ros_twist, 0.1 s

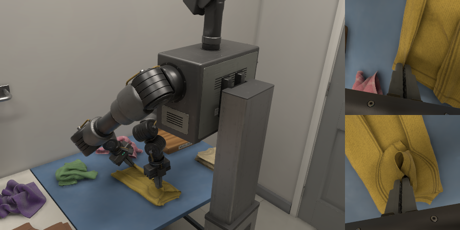R 242 35 847, -2 -11 -99, -20 -97 11, 2. L 472 -8 834, -8 -56 -83, 1 83 -56, 2. Base. Camera -600 942 1755, 59 -69 -41, -75 -66 4

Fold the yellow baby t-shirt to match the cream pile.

right_twist: {linear: {x: 0.005, y: 0.036, z: -0.013}, angular: {x: -0.04, y: 0.03, z: 0.04}}
right_gripper: {position: 0.001}
left_twist: {linear: {x: 0.000, y: 0.027, z: -0.014}, angular: {x: -0.11, y: 0.00, z: 0.00}}
left_gripper: {position: 0.002}
cmd_vel: {linear: {x: 0.000, y: 0.000}, angular: {z: 0.00}}
